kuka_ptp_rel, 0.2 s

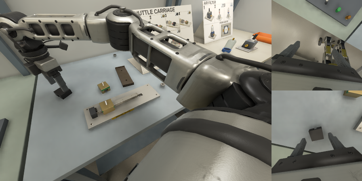R joints 97 9 -95 58 -82 91 -58, 552 -51 58, 0 0 -100, -96 -27 0, 76. L joints 131 86 -99 131 -66 112 -131, 270 330 155, 1 1 -100, 0 -100 -1, 110. Torso joints 349. Base. Head -44 45. Camera 98 -57 345, 51 -49 -71, -69 -72 0

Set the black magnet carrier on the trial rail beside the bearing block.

R: PTP_REL {A1 -2.17, A2 0.12, A3 -0.78, A4 0.47, A5 -1.21, A6 -2.21, A7 -0.22}
